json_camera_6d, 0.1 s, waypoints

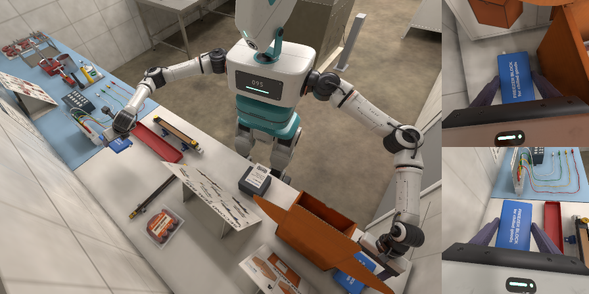R -507 -38 1018, -53 25 81, 62 -53 57, 90. L 496 460 780, -21 78 59, -68 -55 48, 90. Base. Camera 975, -11 -58 -81
{"right": {"position": [-0.507, -0.038, 1.018], "rotation": [-0.576, -0.808, -0.127, 0.621, -0.533, 0.575], "gripper": 0.090}, "left": {"position": [0.496, 0.460, 0.780], "rotation": [-0.702, 0.300, -0.646, -0.680, -0.552, 0.483], "gripper": 0.090}, "base": [0.000, 0.000, 0.000]}

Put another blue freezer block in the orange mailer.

{"right": {"position": [-0.510, -0.044, 0.944], "rotation": [-0.575, -0.805, -0.147, 0.548, -0.513, 0.661], "gripper": 0.079}, "left": {"position": [0.506, 0.409, 0.742], "rotation": [-0.707, 0.299, -0.641, -0.677, -0.549, 0.491], "gripper": 0.080}, "base": [0.000, 0.000, 0.000]}
